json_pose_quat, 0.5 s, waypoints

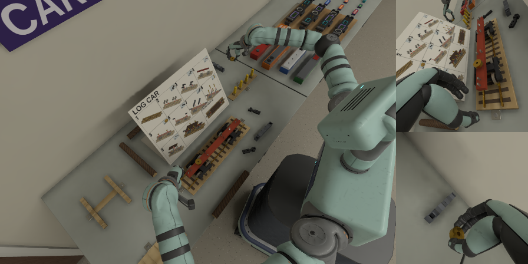R 617 -476 921, 0 0 -100, 98 -19 0, 18, tips 13 26 104, 20 56 106, 5 56 105. L 511 234 982, 0 1 -100, -39 92 0, 34, tips 13 -16 105, 20 -62 106, 5 -62 105. Base. Camera 321 376 1711, 27 -42 -87, -88 -48 -4
{"right": {"position": [0.617, -0.476, 0.921], "rotation": [0.002, 0.773, 0.635, 0.001], "gripper": 0.018, "thumb": [0.013, 0.026, 0.104], "index": [0.020, 0.056, 0.106], "middle": [0.005, 0.056, 0.105]}, "left": {"position": [0.511, 0.234, 0.982], "rotation": [0.002, -0.201, 0.979, 0.002], "gripper": 0.034, "thumb": [0.013, -0.016, 0.105], "index": [0.020, -0.062, 0.106], "middle": [0.005, -0.062, 0.105]}, "base": [0.000, 0.000, 0.000]}

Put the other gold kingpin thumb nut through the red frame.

{"right": {"position": [0.561, -0.335, 0.971], "rotation": [-0.003, 0.641, 0.767, 0.000], "gripper": 0.003, "thumb": [0.014, 0.037, 0.101], "index": [0.019, 0.049, 0.104], "middle": [0.005, 0.052, 0.103]}, "left": {"rotation": [0.002, -0.202, 0.979, 0.001], "index": [0.020, -0.062, 0.105]}}
